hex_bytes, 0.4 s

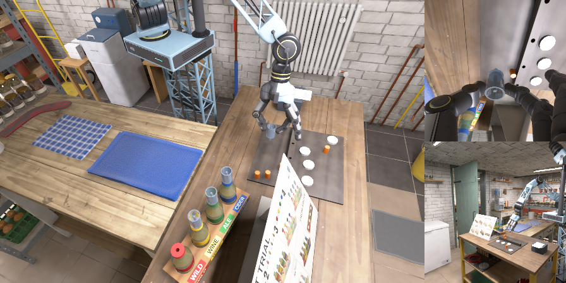R 171 612 611, -9 96 -26, 95 0 -30, 28, tips 0 -27 175, 30 94 176, 0 24 178, -30 95 177. Base. Camera 776, -6 74 67, 100 8 0

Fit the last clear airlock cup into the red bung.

4245537CE800800800E9B800800800800800800800800800800800800800800800
